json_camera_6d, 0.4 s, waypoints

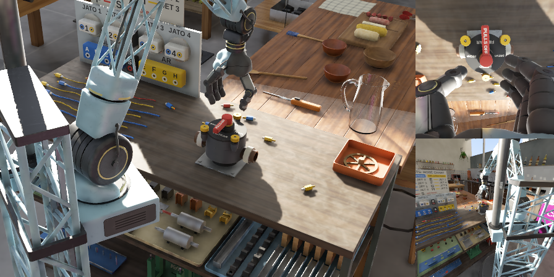R 72 -125 1892, -6 83 56, -83 -35 43, 71, tips 0 -48 176, 30 47 178, 0 46 178, -30 47 178. Base. Camera 2010, 4 -83 -56
{"arm": {"position": [0.072, -0.125, 1.892], "rotation": [-0.547, 0.438, -0.713, -0.835, -0.349, 0.426], "gripper": 0.071, "thumb": [0.000, -0.048, 0.176], "index": [0.030, 0.047, 0.178], "middle": [0.000, 0.046, 0.178], "ring": [-0.030, 0.047, 0.178]}, "base": [0.000, 0.000, 0.000]}

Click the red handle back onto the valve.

{"arm": {"position": [0.073, -0.161, 1.868], "rotation": [-0.548, 0.449, -0.706, -0.836, -0.331, 0.438], "gripper": 0.106, "thumb": [0.000, -0.067, 0.176], "index": [0.030, 0.065, 0.178], "middle": [0.000, 0.065, 0.178], "ring": [-0.030, 0.065, 0.178]}, "base": [0.000, 0.000, 0.000]}
